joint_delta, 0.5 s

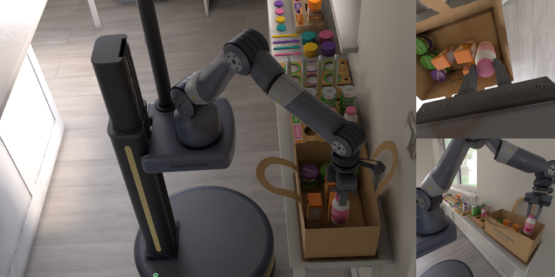R joints 42 46 60 0 74 -42, 469 -374 218, -1 1 -100, 0 -100 -1, 32. Torso joints 497. Base. Camera 256 -1338 1468, -9 69 -72, 99 2 -11

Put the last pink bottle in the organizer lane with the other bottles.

R400348643500508600496
